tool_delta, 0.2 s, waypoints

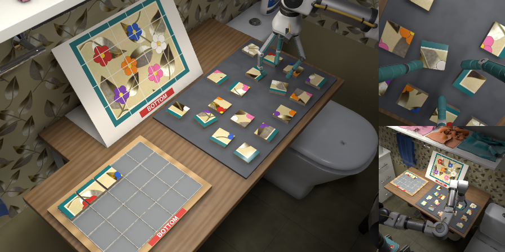R 278 798 962, -2 100 -3, -78 0 63, 70, tips 0 -41 200, 36 21 200, -36 21 200. Base. Camera 859, 1 74 67, 100 -1 0

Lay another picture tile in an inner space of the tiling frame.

R431485503500497500501t500501500i500500500m500500500 B500500500
